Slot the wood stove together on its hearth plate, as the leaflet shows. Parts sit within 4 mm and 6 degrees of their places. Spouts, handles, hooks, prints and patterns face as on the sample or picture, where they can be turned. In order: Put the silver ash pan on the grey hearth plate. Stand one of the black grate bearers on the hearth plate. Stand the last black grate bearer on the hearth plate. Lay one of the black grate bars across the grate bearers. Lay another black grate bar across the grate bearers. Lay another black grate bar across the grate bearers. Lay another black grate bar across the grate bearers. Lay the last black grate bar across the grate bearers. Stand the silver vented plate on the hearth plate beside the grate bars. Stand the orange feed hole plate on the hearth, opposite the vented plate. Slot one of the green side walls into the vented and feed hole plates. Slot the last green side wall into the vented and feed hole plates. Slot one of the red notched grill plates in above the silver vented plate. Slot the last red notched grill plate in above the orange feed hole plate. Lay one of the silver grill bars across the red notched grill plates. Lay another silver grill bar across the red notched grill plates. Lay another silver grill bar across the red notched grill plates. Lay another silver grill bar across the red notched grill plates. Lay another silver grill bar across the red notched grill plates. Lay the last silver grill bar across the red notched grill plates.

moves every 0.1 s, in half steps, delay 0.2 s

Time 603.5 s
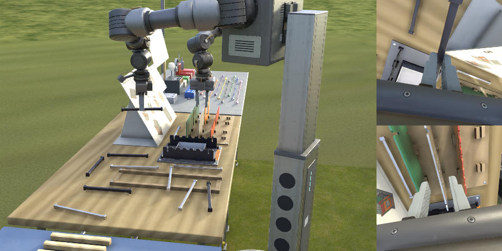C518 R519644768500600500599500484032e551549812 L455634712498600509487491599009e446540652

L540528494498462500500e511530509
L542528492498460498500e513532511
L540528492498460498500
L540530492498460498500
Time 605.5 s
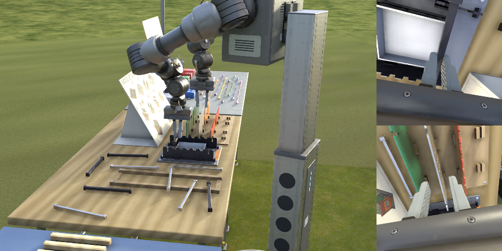C518 R519644768500600500599500484032e551549812 L493662707500600500401500515009e462570660

hold
L500504500
L500512500
L500520498
L500524498
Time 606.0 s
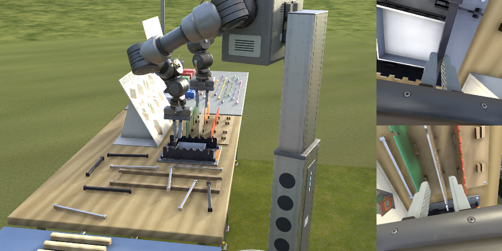C518 R519644768500600500599500484032e551549812 L493662707500600500401500515009e462570660

L500522500
L500516500
L502508500
L500504500
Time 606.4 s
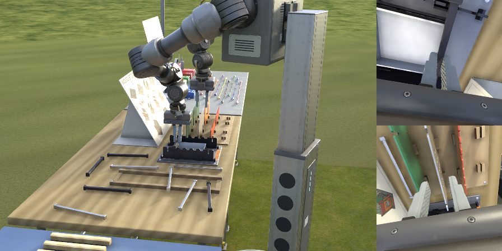C518 R519644768500600500599500484032e551549812 L493667707500600500401500515009e463573660

hold
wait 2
L500500500500500500510
L500500500500500500507
hold
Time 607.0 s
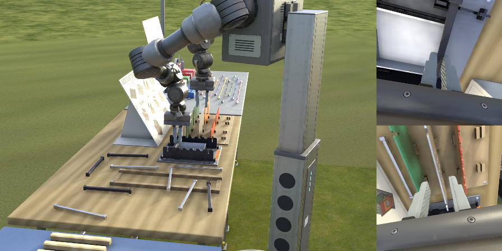C518 R519644768500600500599500484032e551549812 L493668707500600500401500515009e464574660

hold
hold
hold
L502482500
L500464498500502500500
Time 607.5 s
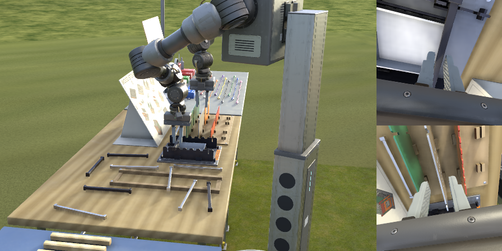C518 R519644768500600500599500484032e551549812 L492668707500600500401500515016e464574660

L486454497500510500500e476462501
L472456496500522500503e470450502
L460472492500532500500e470454494
L453488491500536500505
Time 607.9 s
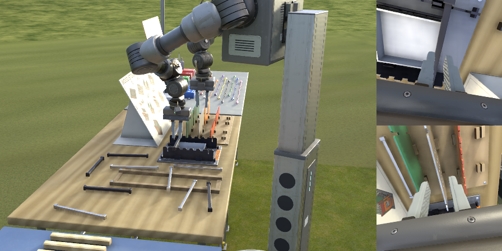C518 R519644768500600500599500484032e551549812 L491661706500600500402500520016e461570660

L451498491500538500500
L449502491500540500500
L449506489500540500500
L449508491500540500503
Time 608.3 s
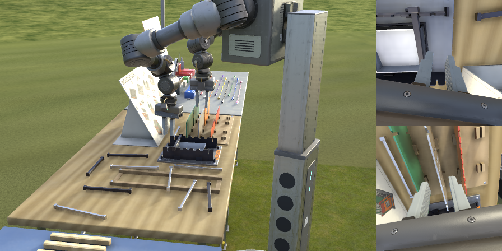C518 R519644768500600500599500484032e551549812 L482659705500600500410500544021e456563658

L449510491500540500500
L449510491500540500500
L449510491500540500500
L449512489500540500504
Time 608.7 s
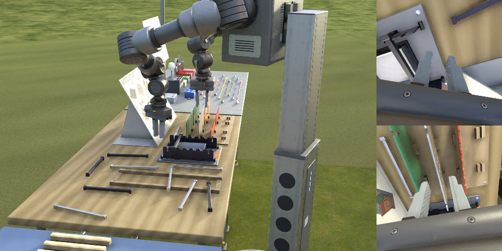C518 R519644768500600500599500484032e551549812 L472660703500600500426500567024e453560654

L451512491500540500500
L451514491500540500500e494484500
L450512493500540500500
L449512491500540502503
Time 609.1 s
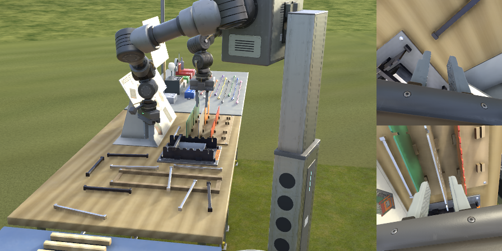C518 R519644768500600500599500484032e551549812 L461663701500600500447500585028e452557652

L449512491500540502500
L449514491500540500500
L449512491500540500500
L451512491500540500503e502508496
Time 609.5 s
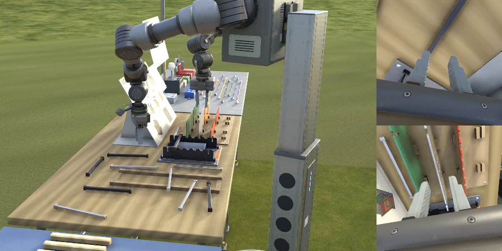C518 R519644768500600500599500484032e551549812 L451666699500600500473500596031e451555653

L457510490500536500500
L466510492500528500500
L478506497500518502500
L492502498
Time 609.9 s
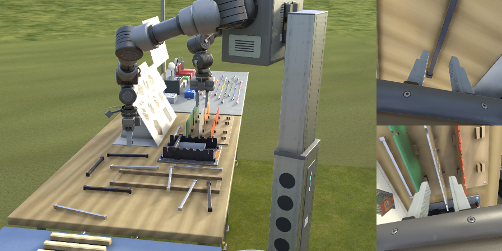C518 R519644768500600500599500484032e551549812 L442668697500600500499500600034e451556653

hold
hold
hold
L500518500500500500494
L500538500500500500492
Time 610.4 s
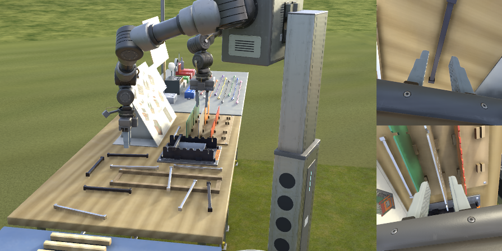C518 R519644768500600500599500484032e551549812 L440669696499600500504500600034e451556654

L500548500
L500542502
L500534500
L500524500502500500500
